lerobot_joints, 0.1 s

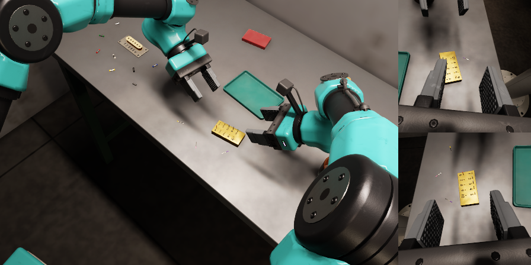R joints -3 43 87 43 57 67, 651 -98 112, 0 82 -57, 100 0 0, 62. L joints -5 51 72 44 80 62, 657 57 129, -31 -85 -42, -94 34 1, 45. Camera 176 -216 819, 46 27 -85, 53 -85 1
{"right_j1.pos": -2.9, "right_j2.pos": 43.1, "right_j3.pos": 86.5, "right_j4.pos": 43.3, "right_j5.pos": 57.2, "right_j6.pos": 66.6, "right_grip.pos": 66, "left_j1.pos": -5.0, "left_j2.pos": 51.2, "left_j3.pos": 72.4, "left_j4.pos": 43.6, "left_j5.pos": 80.2, "left_j6.pos": 62.3, "left_grip.pos": 48}

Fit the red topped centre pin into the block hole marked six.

{"done": true}
